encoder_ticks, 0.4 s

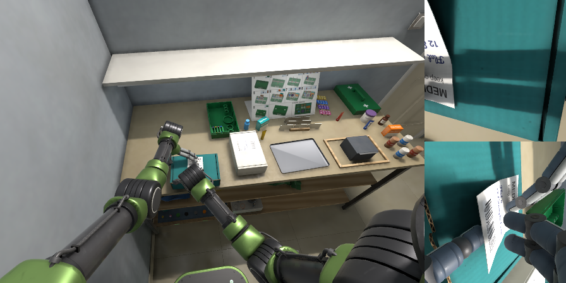R joints -34 6 91 -7 -88 37, 565 5 904, 79 -5 -61, 61 -5 79, 15, tips 0 -16 145, 12 16 147, -12 15 146. L joints -14 39 40 -20 -81 -82, 660 68 857, -5 -34 -94, 15 93 -35, 126, tips 0 75 145, 12 -74 146, -12 -74 146. Torso joints 716. Base. Head -8 52. Camera 105 -10 1714, 61 -9 -79, -14 -99 0
1665,2119,3088,1966,1047,2473,15,0,-16,145,12,16,147,-12,15,146,1892,2496,2502,1822,1126,1117,126,0,75,145,12,-74,146,-12,-74,146,716,0,0,2048,1957,2642

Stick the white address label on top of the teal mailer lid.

1652,2101,3122,1963,1030,2483,16,0,-17,146,12,16,147,-12,15,146,1883,2499,2485,1797,1126,1136,118,0,76,145,12,-61,150,-12,-59,150,715,0,0,2048,1958,2642
